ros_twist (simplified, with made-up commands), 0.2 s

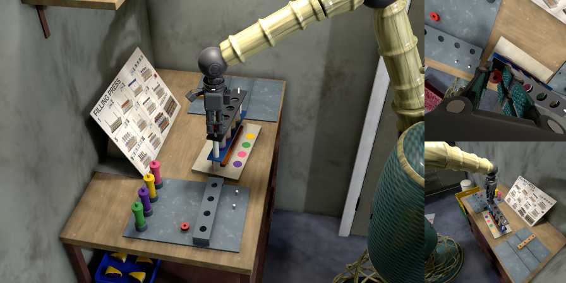R 706 -92 215, 0 0 -100, 16 -99 0, 22. Camera 405 997 1140, 21 -72 -66, -97 -25 -3

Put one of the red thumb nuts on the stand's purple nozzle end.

twist: {linear: {x: 0.000, y: 0.001, z: -0.026}, angular: {x: 0.00, y: 0.00, z: 0.00}}
gripper: {position: 0.018}
